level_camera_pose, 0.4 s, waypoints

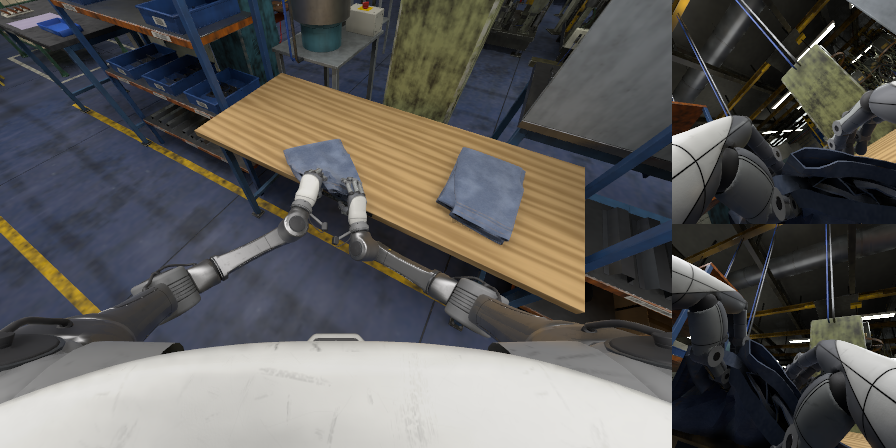R 24 637 543, -38 37 85, 25 -84 48, 75, tips 11 6 134, 25 96 136, 7 96 136, -11 97 132. L -48 593 565, 23 57 79, -15 82 -55, 9, tips 15 -31 135, 25 -55 136, 7 -56 137, -11 -52 132. Base. Head 0 57. Camera 693, 0 84 54, 100 0 0
R506659386462537585525416548075t500500500i500500500m500500500r500500500 L488648391523557579485582445009t500500500i500500500m500500500r500500500 B500500500 E500500

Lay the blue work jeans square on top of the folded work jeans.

R504659392462537585525416548075 L488648391523557579485582445000t502481495i499508497m499506497r500501500
